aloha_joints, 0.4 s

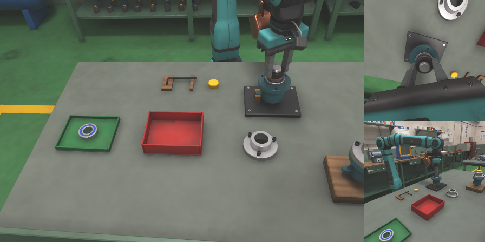R joints -20 -15 112 0 83 168, 476 150 121, 0 0 -100, 53 -85 0, 40. Camera 1178 55 662, -67 -16 -73, -16 98 -7
[-0.350, -0.263, 1.952, -0.004, 1.448, 2.933, 0.36]

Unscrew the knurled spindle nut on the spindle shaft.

[-0.348, -0.263, 1.953, 0.000, 1.449, 2.008, 0.27]
